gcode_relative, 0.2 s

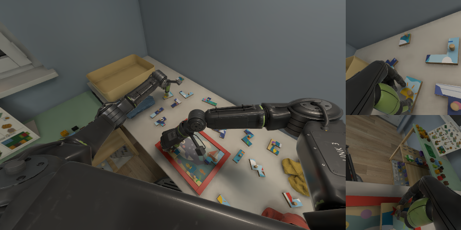R 276 76 62, 0 0 -100, -46 89 0, 2, tips 15 33 125, 16 57 125, 7 43 70, -10 41 63, -21 39 57. L 666 197 44, 0 0 -100, -100 -7 0, 15, tips 15 -26 125, 15 -68 126, 6 -44 74, -10 -41 66, -21 -39 60. Base. Camera 95 19 606, 57 14 -81, 24 -97 0

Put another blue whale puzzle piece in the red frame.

T1 G91 G1 X0.0 Y-0.3 Z-6.1 A0.0 B0.0 C0.0 S0.0
T2 G91 G1 X0.0 Y0.0 Z0.0 A0.0 B0.0 C0.0 S15.1
